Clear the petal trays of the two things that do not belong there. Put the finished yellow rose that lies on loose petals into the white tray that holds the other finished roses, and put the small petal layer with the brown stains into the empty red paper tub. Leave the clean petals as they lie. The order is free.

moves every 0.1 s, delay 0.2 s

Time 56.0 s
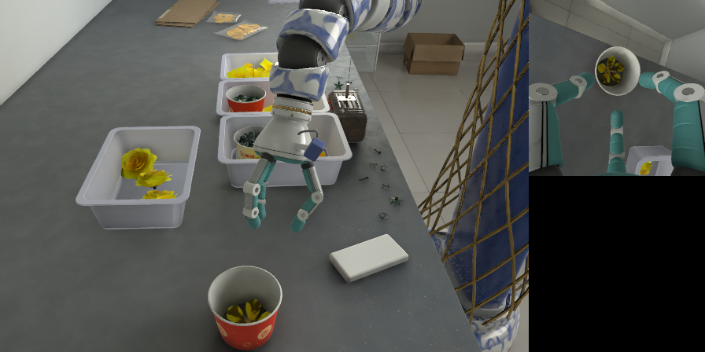C536 R501613374481585451402489520062t500461647i534519646m466520646e553559462

hold
hold
hold
hold
hold
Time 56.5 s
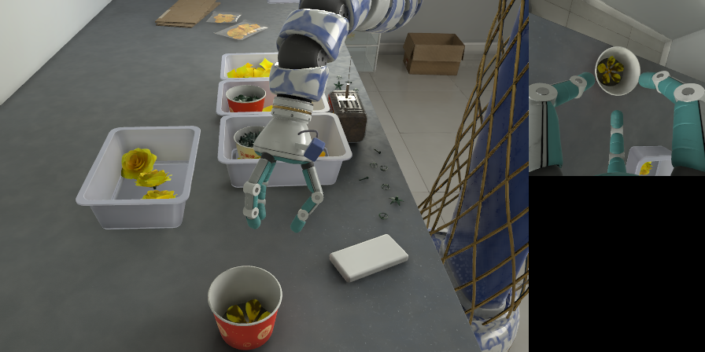C536 R501613374481585451402489519062t500461647i534519646m466520646e553559462

done
